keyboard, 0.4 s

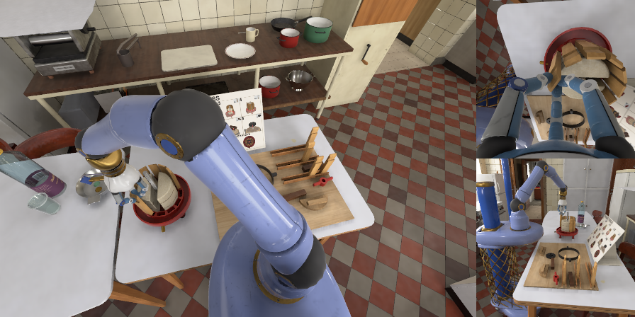R -336 607 286, -2 100 -6, 34 6 94, 4, tips 0 -14 147, 6 6 144, -6 6 144. Base. Head -13 54. Camera 832, 0 81 58, 100 0 0

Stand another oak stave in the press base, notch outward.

> d2 f7 w4 q1 x4
